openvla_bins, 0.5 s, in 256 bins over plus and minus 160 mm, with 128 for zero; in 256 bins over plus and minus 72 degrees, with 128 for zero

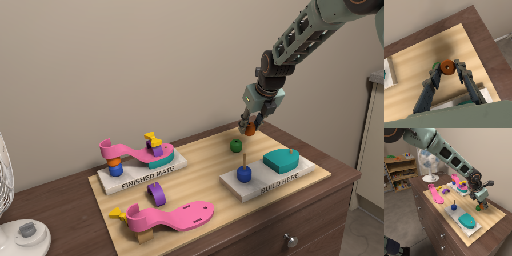R 187 -6 994, -9 55 83, 94 -22 25, 38. Base. Camera 1444, -8 -89 -46

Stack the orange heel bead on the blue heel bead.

105 135 34 127 119 123 56 128 128 128
